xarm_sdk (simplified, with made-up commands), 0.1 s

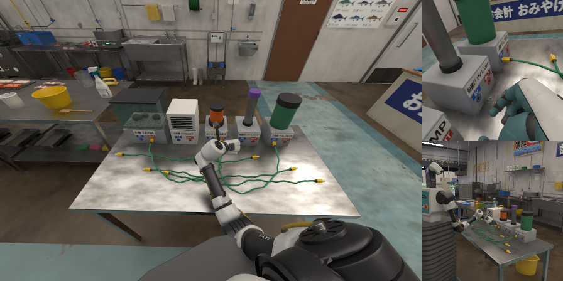R 541 -357 118, 70 -25 -67, -34 -94 0, 19, tips 15 23 124, 15 70 125, 7 44 74, -10 40 66, -21 39 59. Base. Head -24 42. Camera 84 -37 659, 66 -30 -69, -41 -91 1
arm.set_servo_cartesian([540.5, -357.2, 117.6, -179.9, -47.9, -20.1])
arm.set_gripper_position(164)
arm.move_thumb(14.9, 23.4, 124.3)
arm.move_index(14.9, 69.9, 125.1)
arm.move_middle(6.6, 43.9, 74.4)
arm.move_ring(-9.9, 40.4, 66.0)
arm.move_little(-21.4, 39.5, 59.2)
base.move(0.0, 0.0, 0.0)
head.move(-24.0, 42.0)

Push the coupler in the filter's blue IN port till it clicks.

arm.set_servo_cartesian([541.3, -356.1, 117.7, -180.0, -47.9, -20.0])
arm.set_gripper_position(162)
arm.move_thumb(14.9, 23.5, 124.3)
arm.move_index(14.7, 69.5, 125.1)
arm.move_middle(6.6, 44.0, 74.6)
arm.move_ring(-9.9, 40.5, 66.2)
arm.move_little(-20.8, 39.5, 58.3)
base.move(-19.0, -39.8, -1.1)
head.move(-23.9, 42.0)
